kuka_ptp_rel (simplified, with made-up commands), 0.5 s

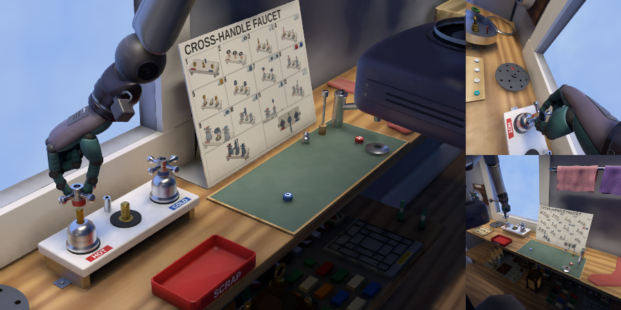R joints -33 66 6 88 -38 -10 19, 498 383 164, 0 -1 -100, 59 81 -1, 7, tips 15 31 124, 16 62 126, 7 44 63, -10 43 56, -22 42 51. Torso joints 869. Base. Camera -370 872 734, 64 -61 -47, -69 -73 1

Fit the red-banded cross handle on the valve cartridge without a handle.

PTP_REL {A1 -4.61, A2 1.17, A3 -5.26, A4 0.21, A5 4.58, A6 -3.54, A7 -0.45}
GRIP(0.0)
